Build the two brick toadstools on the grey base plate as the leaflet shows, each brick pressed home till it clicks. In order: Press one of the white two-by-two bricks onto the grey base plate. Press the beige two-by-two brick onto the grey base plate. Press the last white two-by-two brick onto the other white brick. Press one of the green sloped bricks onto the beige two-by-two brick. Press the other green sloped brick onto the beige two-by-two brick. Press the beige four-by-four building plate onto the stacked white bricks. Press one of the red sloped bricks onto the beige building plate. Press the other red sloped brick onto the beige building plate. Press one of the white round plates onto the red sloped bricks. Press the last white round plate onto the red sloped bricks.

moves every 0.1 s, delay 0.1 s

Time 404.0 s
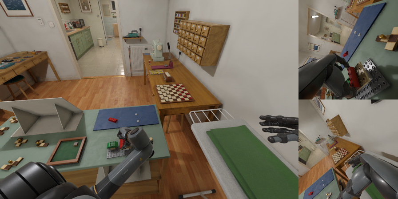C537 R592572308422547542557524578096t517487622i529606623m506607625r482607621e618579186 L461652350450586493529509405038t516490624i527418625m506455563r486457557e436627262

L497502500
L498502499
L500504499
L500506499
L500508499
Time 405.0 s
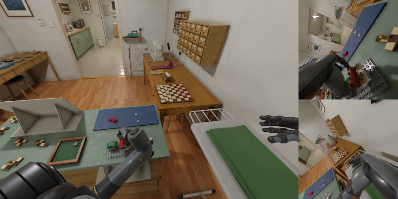C537 R592572308422547542557524578096t517487622i529606624m506607625r482607621e618579187 L461652350450586493529509405037t515490623i527417625m506455563r486457557e436627262

L498505499
L498504499
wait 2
L499504499t504484499i498517498
L499503500t499500500i500501500
L499502500t500501500i500499500
L499501499t500501500i500499500
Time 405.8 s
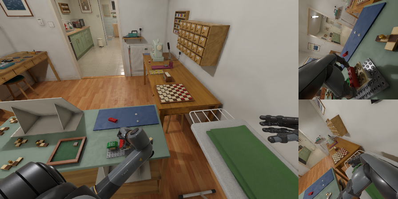C537 R592572308422547542557524578096t517487622i529606624m506607625r482607621e618579186 L461652350450586493528509405039t516491624i527416625m506455563r486457557e436627261

L499499499t500501500i500498500
L499497500t500502500i500498500
L499494500500499499500t501508500i501493500m500501504r500501504
L499491500501499496500t501506500i500495500m500500506r500501505
L499491500502497491500t501504500i500498500m500500506r500501505
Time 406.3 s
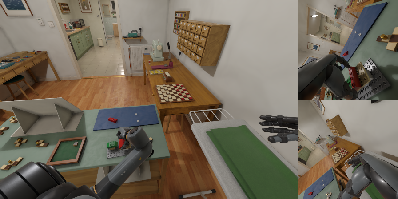C538 R592572307422547542557524578096t517487622i529606624m506607625r482607621e618579186 L461650349451587492529508405047t516496624i527410625m506456565r487458559e437627261

L498492500502495488500t501497500i500503500m500500508r500502507
L497493500503495486500t500491500i499509500
L497494500504494484500t500488500i499512500r500501504e495499492
L497494500504494484500t500489500i499512500e489497494
L497494499504494485500t500490500i499512500e492497491
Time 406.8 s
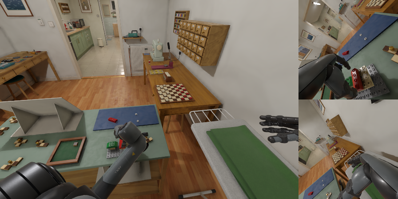C538 R592572307422547542557524578096t517487622i529606624m506607625r482607621e618579186 L461647350476597494540504408035t517489624i527419625m506456574r487460567e437627257

L498494499504495486500t500492500i499512500e493497491
L498495500504496488500t500493500i499512500e489497493
L498497500503497491500t500492500i499506500e492497494
L498499500502498494500t500490500i499506500
L499499500501499496500t500499500i500502500
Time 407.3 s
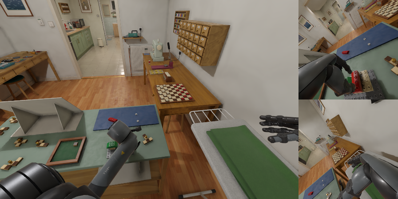C538 R592572307422547542557524578096t517487622i529606624m506607625r482607621e618579186 L460645350498600499547500412016t517477624i525434625m506456574r487460567e432626253

Lt501492498i499512497m500500499r500500499
L500500500t500499500i500501500m500500501r500499500
Lt500496500r500499500
Lt499500501i500497501r500500501
Lt501490497i499510496m500500498r500500499
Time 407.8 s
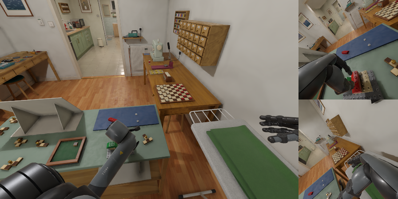C538 R592572307422547542557524578096t517487622i529606624m506607625r482607621e618579186 L460645350501600500548500412008t517471623i525439625m506456575r487459567e432626252

L500503500t500498499i500502499m500500499r500501500
L500507499500499501500t500499500i500497501
L499510499m500500501
L499510499
L500509499
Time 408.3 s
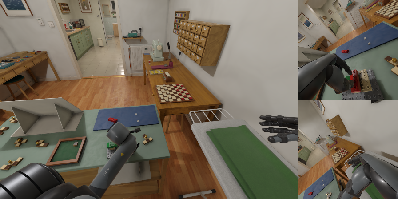C538 R592572307422547542557524578096t517487622i529606624m506607625r482607621e618579186 L460648349499600500548500412005t517469623i525438625m506456574r487460567e432626251

L500509499t500501500
L500511499
L500515498
L499519497t500501501i500499500
L498522497t500502501
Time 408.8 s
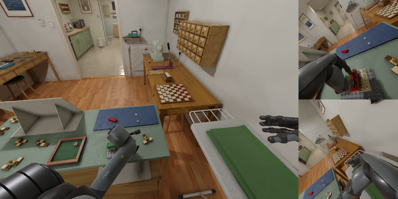C537 R592572308422547542557524578096t517487622i529606623m506607625r482607621e618579187 L460650350500600503548502413005t517468623i525438625m506456575r487460567e432625250

L498522498
L496522499
L495522499
Lt500499500i500504499m500500499r500500499
L497522499t500494499i499508498m500500497r500500497
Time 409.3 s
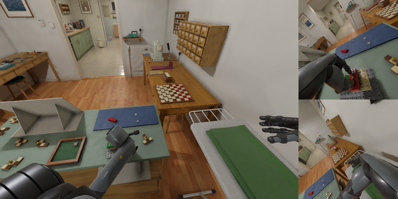C537 R592572308422547542557524578096t517487622i529606624m506607625r482607621e617580187 L459650350501600503548502412004t517467623i525437625m506456575r487460567e431625249

L500522500t500492498i499510497
L502522500t500491498i499510497m500500497r500500497
L503521501t501493498m500500497r500500497
L502520501t501495499i500506498m500500497r500500497
L501518501m500500497r500500497
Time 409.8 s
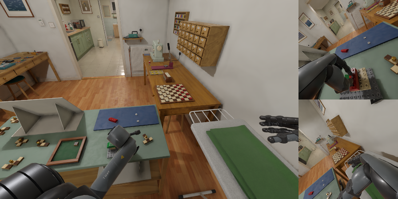C537 R592572308422547542557524578096t517487622i529606624m506607625r482607621e618580187 L460650350500600502549502413000t517463621i525441623m506456570r487460562e433626250

L501511501t501497500i500504499m500500497r500500497
L500502502m500500497e497500504
R500500503 L500495502t501498500m500500499e497500506
L500489501t500503501i500499500m500501503r500500503
R500500499 L499488499t500509502i501493502m500501507r500500506
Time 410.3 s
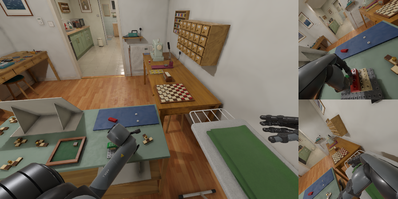C538 R592571307422547542557525578096t517487622i529606623m506607625r482607621e618579185 L460648349500600500548500412000t518461621i524445622m506456567r487460559e432625249

L500493499t499510502i501491502m500500507r500500507
Lm500500505
Li500497501
Lm500500501
hold
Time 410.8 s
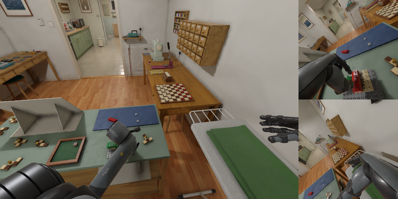C538 R592571307422547542557524578096t517487622i529606624m506607625r482607621e618579186 L460646349500600500548500412008t517471623i525436625m506457575r487460566e432626251

L500499499t500503500i500498500
L500496499i500497500
L499491500t500503500
L499484501
L499478502500499499500t500503500i500498500
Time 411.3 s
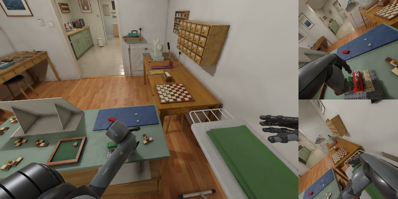C538 R592571307422547542557524578096t517487622i529606624m506607625r482607621e618579186 L460643349500600500548500412013t517474623i525433625m506456575r487460566e432626252

R500500500 L494475508501496497500t500508500i500493500
L488476515503492495500t500513500i501487500
L481484524504488493500t500517500i501484500
L476494530505486491500t500518500i501482500e507502517
L475503531506486491500t500515500i501485500e500500514
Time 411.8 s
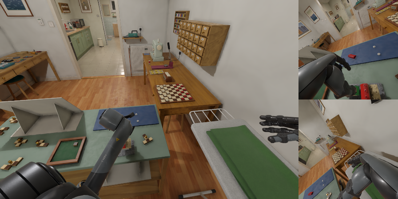C537 R592571307422547542557524578096t517487622i529606624m506607625r482607621e618579186 L454632358509599505560499420035t516489624i527418625m506456575r487460566e436627260

L475507531507486491500e498499512
L475508531507485492500e501499511
L475509531508485492500e499498511
L475510531508485493500e498498511
L476510531509486493500e502500512
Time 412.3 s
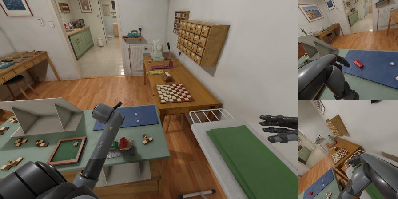C538 R592572307422547542557524578096t517487622i529606624m506607625r482607621e618579186 L441636375522595521579496439053t516501623i528406625m506456575r487460566e437627267

L477511530509486493500e506500512
L478513530509485494500e508500512
L480517530510485495500
L483521529510485495500
L489524524509487496500
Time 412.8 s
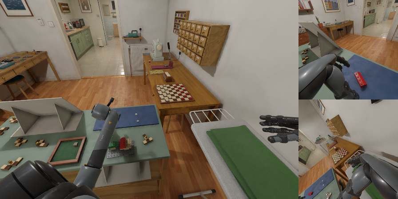C538 R592572307422547542557524578096t517487622i529606624m506607625r482607621e618579186 L429643393524587543592493462053t516501623i528406625m506456575r487460566e440627275

L496525519508490498500
L500522513505494499500
L502517508
L501510503
hold
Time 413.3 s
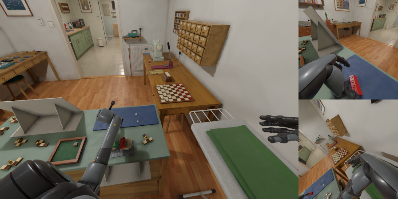C538 R592572307422547542557524578096t517487622i529606624m506607625r482607621e618579186 L428654401522582553596492473053t516501623i528406625m506456575r487460566e445627279

hold
hold
L504511503
L507522505
L506524506500499500500e501499504
L504520505
